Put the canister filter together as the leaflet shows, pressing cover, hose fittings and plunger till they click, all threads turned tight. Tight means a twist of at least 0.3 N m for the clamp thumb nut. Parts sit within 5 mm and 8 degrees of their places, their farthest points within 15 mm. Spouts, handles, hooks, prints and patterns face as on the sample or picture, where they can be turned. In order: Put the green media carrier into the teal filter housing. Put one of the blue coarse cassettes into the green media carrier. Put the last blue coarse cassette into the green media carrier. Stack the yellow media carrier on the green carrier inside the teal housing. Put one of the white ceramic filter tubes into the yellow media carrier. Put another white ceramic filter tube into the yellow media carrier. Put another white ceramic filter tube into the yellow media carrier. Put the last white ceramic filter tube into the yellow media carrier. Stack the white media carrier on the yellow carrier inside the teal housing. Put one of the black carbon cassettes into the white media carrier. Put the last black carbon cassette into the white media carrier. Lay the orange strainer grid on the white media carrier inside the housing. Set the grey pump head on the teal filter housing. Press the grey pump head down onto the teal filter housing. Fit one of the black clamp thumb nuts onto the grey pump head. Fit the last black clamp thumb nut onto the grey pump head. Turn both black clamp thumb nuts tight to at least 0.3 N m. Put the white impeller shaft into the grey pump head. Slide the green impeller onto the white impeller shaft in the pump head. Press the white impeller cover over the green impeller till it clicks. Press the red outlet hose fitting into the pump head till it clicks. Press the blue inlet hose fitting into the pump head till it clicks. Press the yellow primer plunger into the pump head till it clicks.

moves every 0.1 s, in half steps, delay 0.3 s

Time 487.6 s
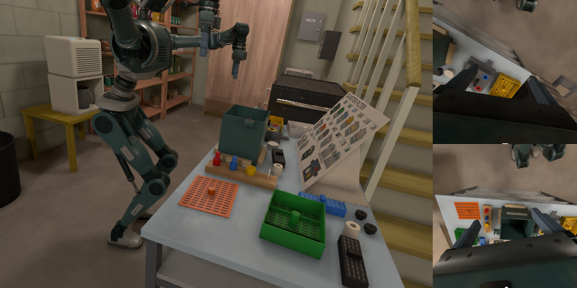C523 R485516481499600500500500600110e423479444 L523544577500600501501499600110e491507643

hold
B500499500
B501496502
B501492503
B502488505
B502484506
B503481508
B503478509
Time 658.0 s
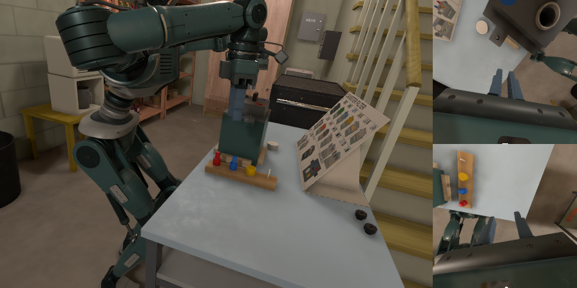C523 R512543390503600497512497401041e448507355 L538546528505600495401505491013e500507592

R541556425494528487500e496508499 L445462574491486497500
R542556428493530485500e498506499 L446464570493488495500
R542556428493530485500e500504500 L450468565495492496500
R541554432494530485500 L461476550496494499500
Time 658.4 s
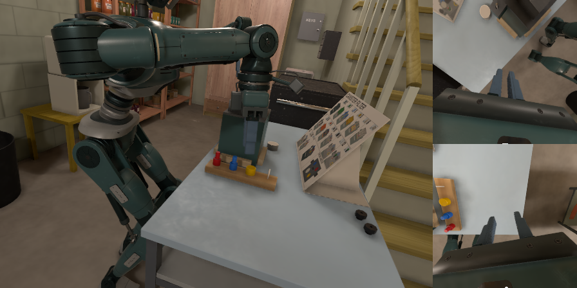C523 R521556374509599492494492400041e445511355 L526538545511599488403509479013e483508609

R538546439494528485500 L474484533
R528536455496520488500 L488492515
R521522471497512490500 L497498503
R512510485
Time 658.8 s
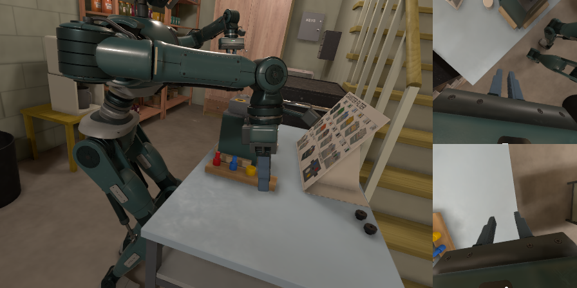C523 R528566360516598486474490404041e446512355 L517532556515598485404510473013e466510618

R503502497501502498500
hold
hold
hold
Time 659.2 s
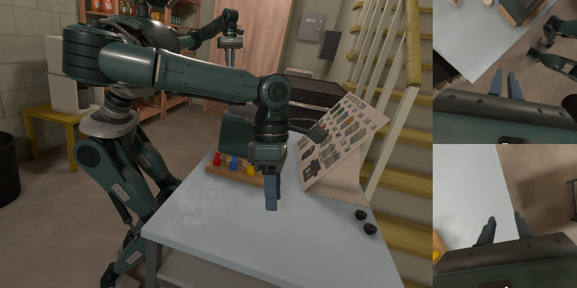C523 R533572353520596482463490408041e448513355 L516531558514598485404510473013e464510618

B499498507
B496493520
B493488535
B491483548
B490479558
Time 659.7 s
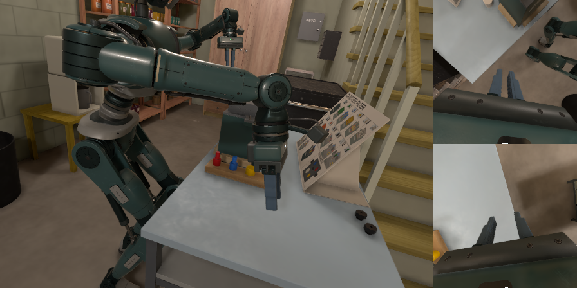C523 R534572353520596482463491407041e448513355 L515531559514598485404510472013e463510618

B489477566
B489475570
B488474572
B488475571
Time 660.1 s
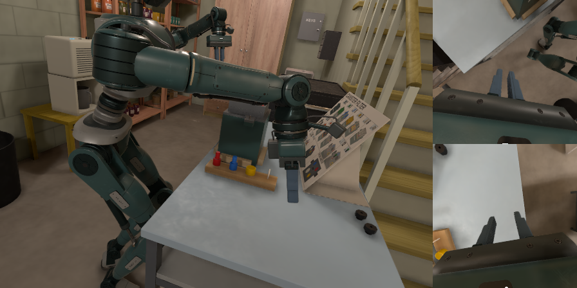C523 R547572363523596485476490403041e462513352 L501531564516598487409510459013e441510616

B489477567
B490479560
R502502501 B491482550
L500500500 B493487538
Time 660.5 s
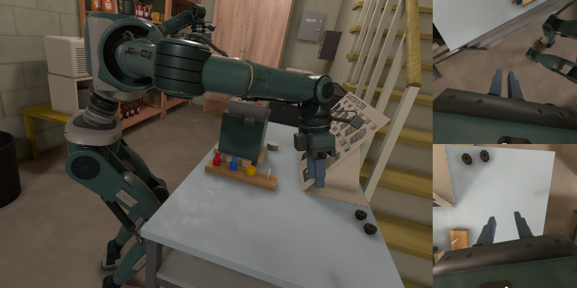C523 R566572382525596490498491400041e486513353 L477531567519598491420510441013e408510605

B496492525
B499496511
hold
hold
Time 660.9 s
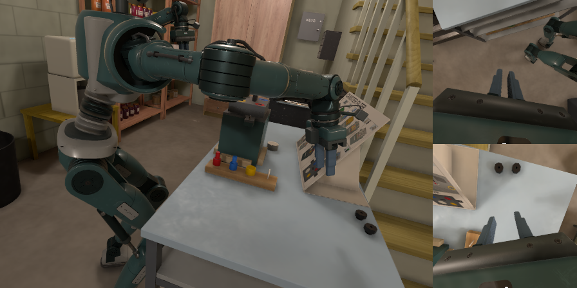C523 R578572397527596494514491401041e502513357 L460531567520598494430510429013e386510594

hold
hold
hold
R513508492501502498500
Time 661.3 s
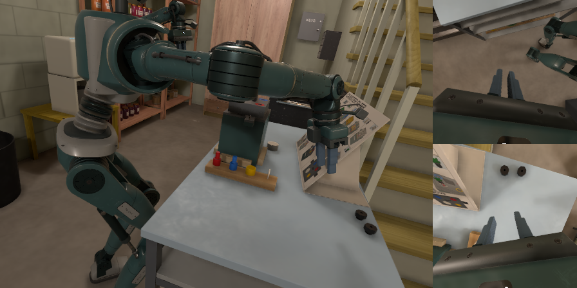C523 R579572400527596495515491402041e505513357 L459531567520598495432510428013e384510592

R529518485501506496500
R544534477502510494500
R557548471503516492500
R565554465504522489500
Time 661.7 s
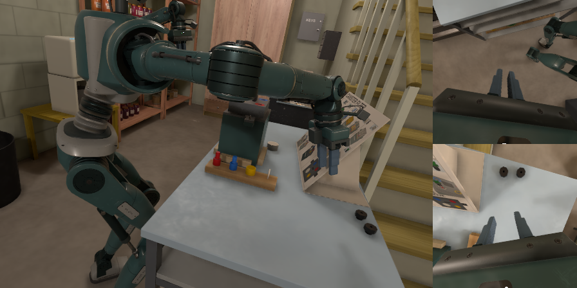C523 R581573399528596495514491401041e505513358 L458531567520598495432510428013e384510592

R567554464505524485500
R567552464508524484500
R567552464507524486500
R565548465506520487500
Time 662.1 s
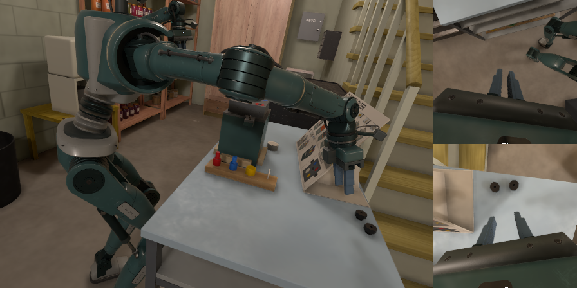C523 R594584392533594493500493400041e510514362 L459531567520598495432510428013e384510592

R559542470506516489500
R544530477503510492500
R528520486
R515508493501502496500
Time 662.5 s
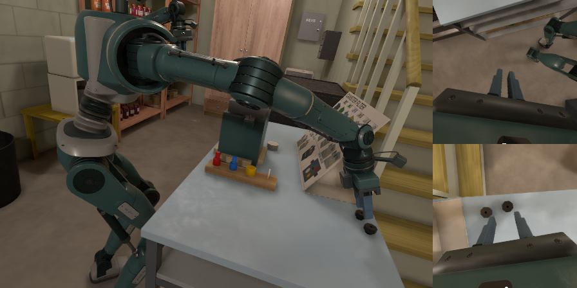C523 R608595384540591492484499401041e516518370 L459531567520598495432510428013e384510592

R505502498501502498500
hold
hold
R499514502
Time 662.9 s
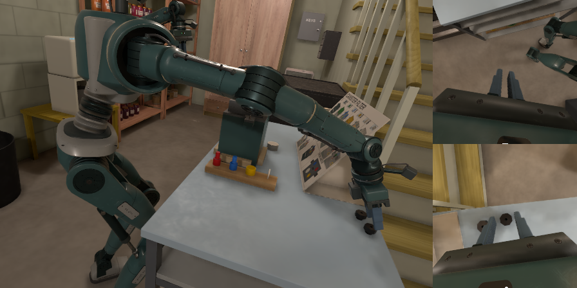C523 R613598382543590492480501402041e520522376 L459531567520598495432510428013e384510592

R499528502
R500530500
R500522500
R500512500
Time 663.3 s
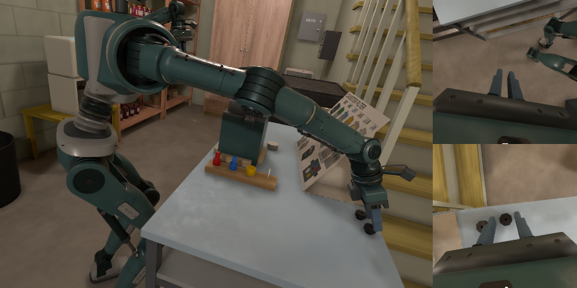C523 R613601382543590492480500402041e520523377 L458531567520598495432510428013e384510592

hold
R500500500
R500500500500498500478
hold
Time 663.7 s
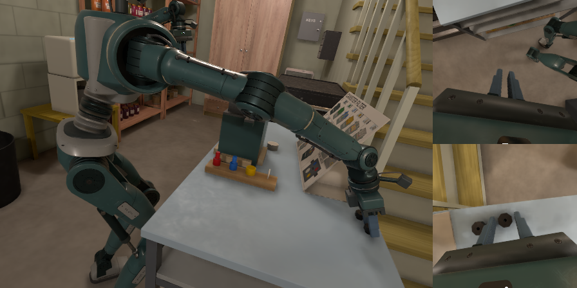C523 R613605382543590492480500402041e521525378 L459531567520598495432510428013e384510592

hold
hold
hold
hold
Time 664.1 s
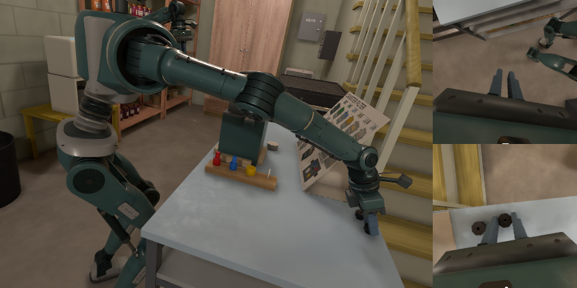C523 R613605382543590492481500402028e521525378 L459531567520598495432510428013e384510592

R500480500 L494508517500494500527
R495458502 L489518538499488502500
R476448513e481458464 L483530560499480504500
R453448526 L478542575499470504500
R434444536499498502500 L476548583499464504500
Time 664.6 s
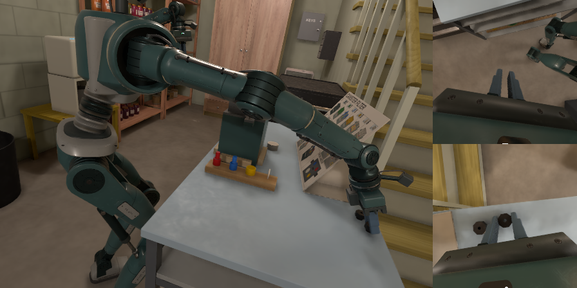C523 R613602382543590492481501402027e521525378 L458532569520598495434510426018e383511592

R424440543501494504500 L475546584499460504500
R418440546502486507500 L477546583499456504500
R418440546503478510500 L479546579499454504500
R418440546502474513500 L478544577501452503500
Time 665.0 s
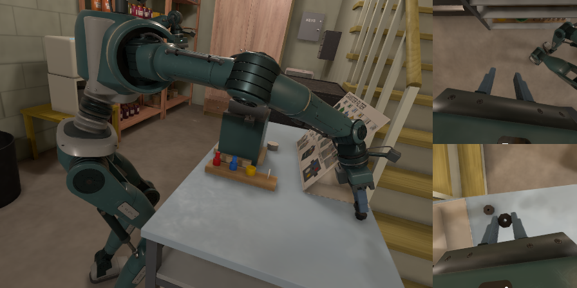C523 R602589388543590492482500402027e514516367 L453541586517598498453507412040e374514590

R418440546499470515500 L478542575501448503500
R418440548499466516500 L479540573499446502500
R418442546498462518500 L479540571499446502500
R420442546498460518500 L480540569502446501500
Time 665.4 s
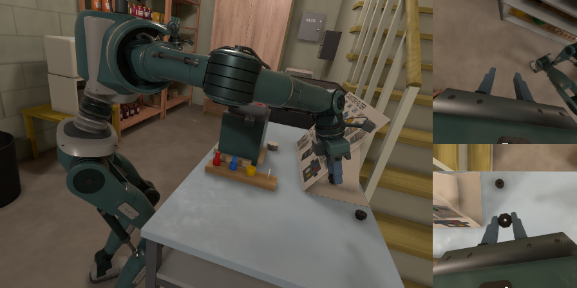C523 R586578397538592499495501400027e504515356 L449550601515599502482505402040e369517588

R420442546497458520500 L481540566502446501500
R419442544495456520500 L481538561503448499500
R422440543493456519500 L482534557503452499500
R422438543492460518500 L485526543503464499500
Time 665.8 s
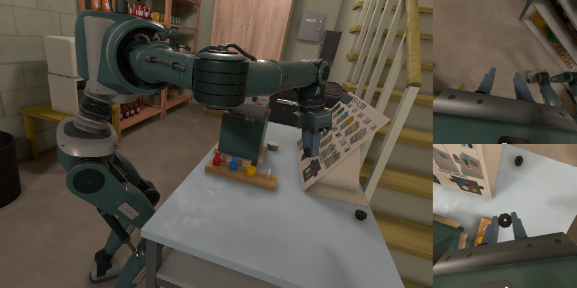C523 R566563408525597507526500403027e499515353 L444560619512599508528504404040e368517587

R421438545490462516500e517472517 L492518529503476499500
R419438544491464514500e517462519
R421436545492468512500e520464522 L499502504
R424436543492474510500e521464524 L500500500500500500500
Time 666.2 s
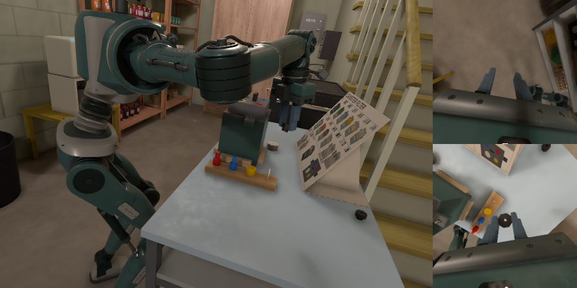C523 R549550417511599506554500416027e500513354 L441567630509599512557505418040e369518588

R429442541495478509500e519462526
R445456532495484507500
R465470522498492506500
R483486511499496504500
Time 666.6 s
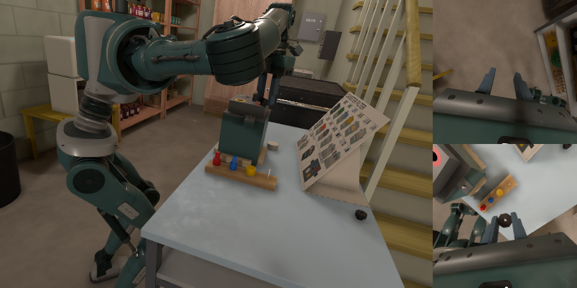C523 R532537426503600501571499430027e504505358 L440567631509599513559505420040e369518588

R495496502
hold
hold
hold
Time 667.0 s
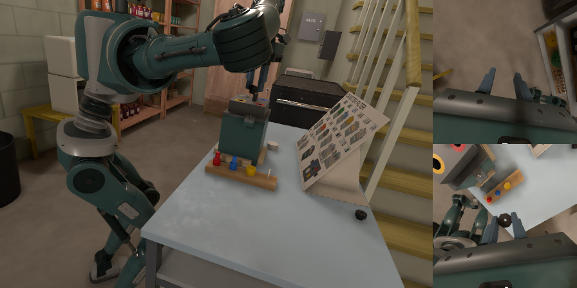C523 R526531430500600499575500434027e506500361 L440567631509599513559505419040e369518588

B500500497
B500500492
B500500485
B500500480
B500500474
B500500468
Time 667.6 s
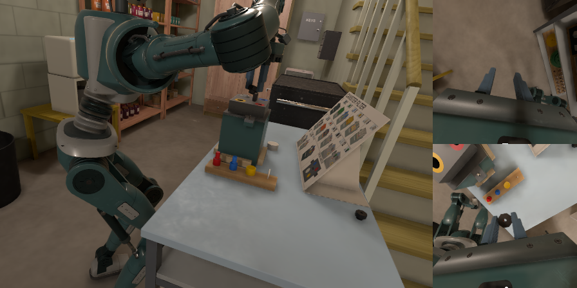C523 R525531428500600499574500433027e505500360 L442567631509599513558505419040e370518588

B500500463
B500500458
B500500453
B500500448
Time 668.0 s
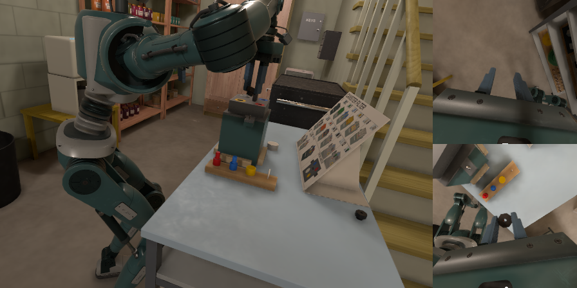C523 R523531420500600500569500428027e497500354 L455567628510599512552505415040e380518592

B500500443
B500500439
B500500435
B500500432
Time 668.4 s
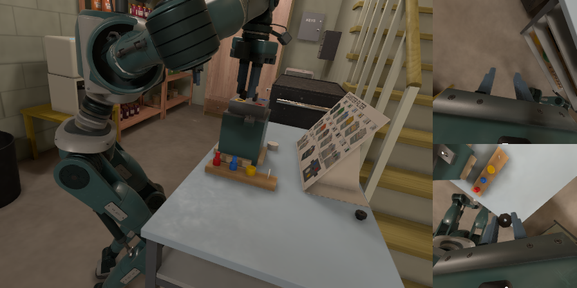C523 R516531405500600500558500419027e481500343 L479567621512599510539505408040e400518595

B499500429
B499500426
B500500422
B500500420
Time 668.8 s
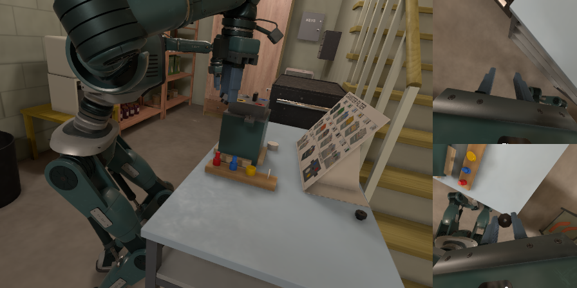C523 R503531387500600500541500409027e457500333 L509567605513599508520505402040e426518596

B500500419
B500500417
B500500415
B500500415
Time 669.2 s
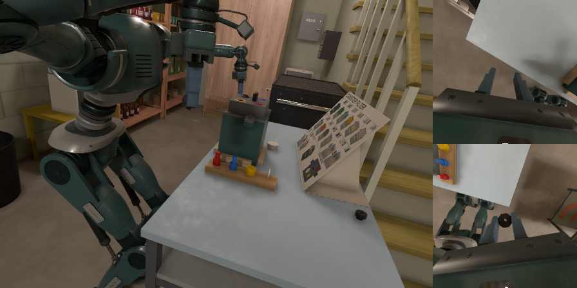C523 R483531368500600500518500402027e426500326 L540567579515599504497505400040e458518589

B500500415
B500500416
B500500416
B499500417
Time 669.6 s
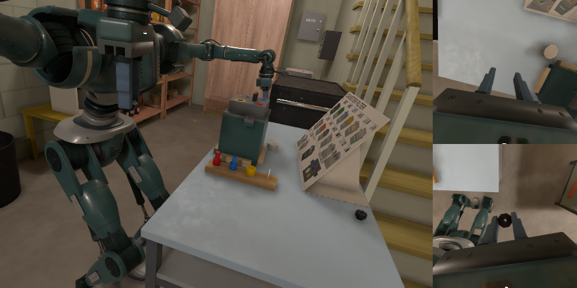C523 R458531354500600500493500400027e391500328 L567567543515599501471505404040e489518574

B499500419
B500500421
B500500423
B500500425
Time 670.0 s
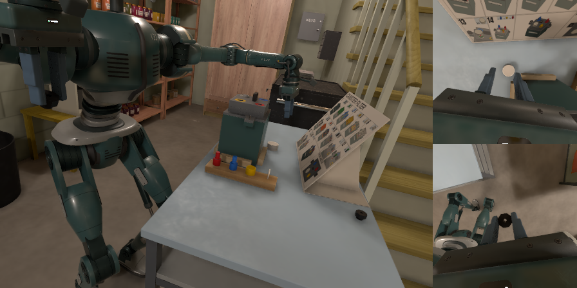C523 R429531346500600500467500405027e358500339 L583567502515599497448505415040e516518552

B500500428
B500500432
B500500436
B500500439
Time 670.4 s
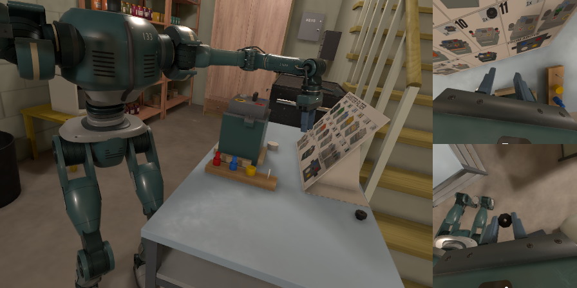C523 R401531347500600500446500416027e331500356 L588567461514599493429505430040e535518525

B500500443
B500500448
B500500453
B500500459
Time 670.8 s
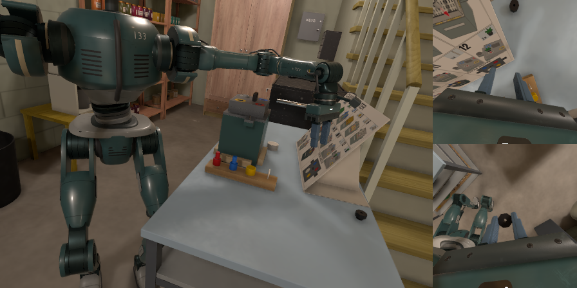C523 R379531352500600500430500428027e312500375 L584567427512599491417505445040e545518500

B500500464
B500500469
B500500474
B500500480
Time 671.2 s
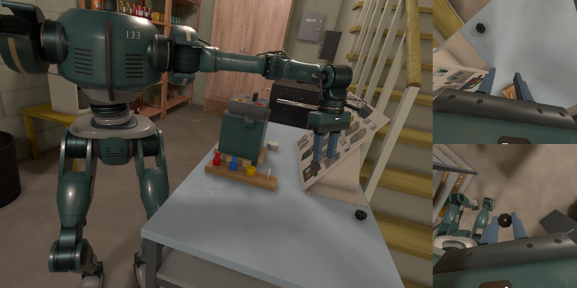C523 R363531358500600500421500439027e300500391 L578567402511599489409505458040e550518480

B500500486
B500500492
hold
hold
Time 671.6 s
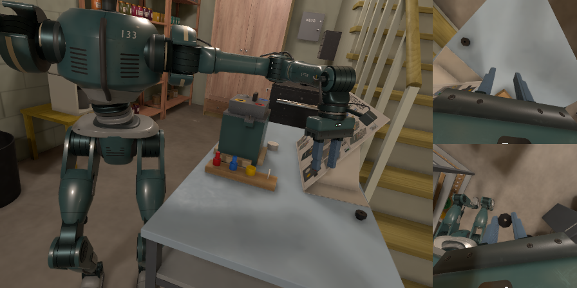C523 R355531363500600500416500446027e295500400 L572567389510599488406505465040e551518469

L516508503500496500500
L532520505500490500500
L551536507498480499500
L564546510498470499500
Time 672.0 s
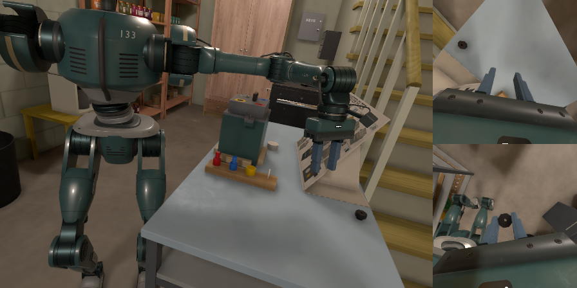C523 R354531363500600500415500447027e294500402 L571567387510599488406505467040e551518468

L569548509496460499500
L568550511494456498500
L566548512495452496500
L564546512495450496500
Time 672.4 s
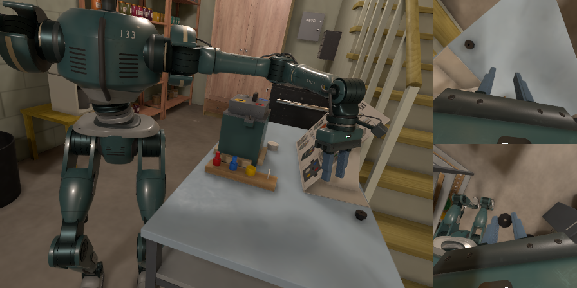C523 R354531363500600500415500447027e294500402 L582574388511599489412505453040e551519466

L564548512492452497500
L565550514492456497500
L566548517493462495500
L561544515495470496500
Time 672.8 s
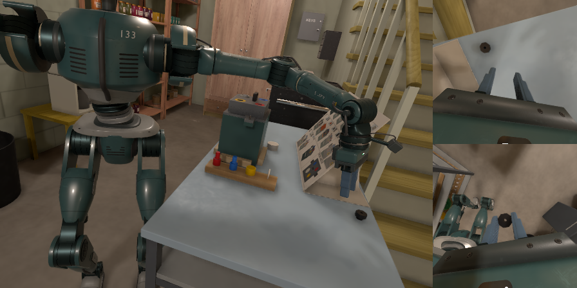C523 R354531363500600500415500447027e294500402 L594584390516598490430504428040e551520462

L545532511496480499500
L529522508498488499500
L513510505498494499500
L504502501
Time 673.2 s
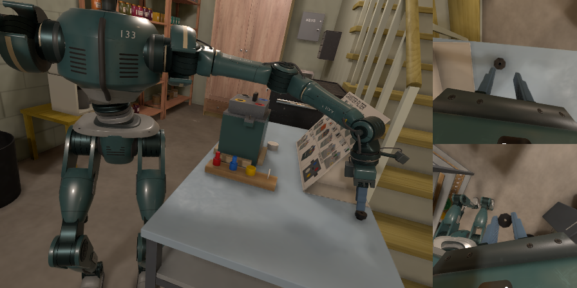C523 R354531363500600500415500447027e294500402 L610596394521597491458500409040e551524455

hold
hold
hold
hold
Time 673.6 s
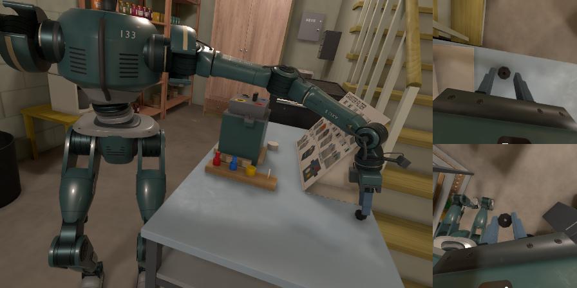C523 R354531363500600500415500447027e294500402 L614599395522597491464499407040e551526452

L501500498
hold
L499500497
hold
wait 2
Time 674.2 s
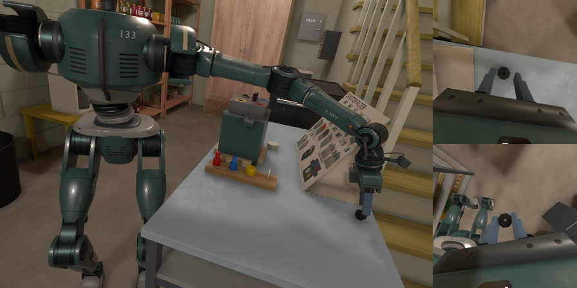C523 R354531363500600500415500447027e294500402 L614599395522597491464499407040e551526451

L499514502
L501528503
L501530503
L500522500
L500512500
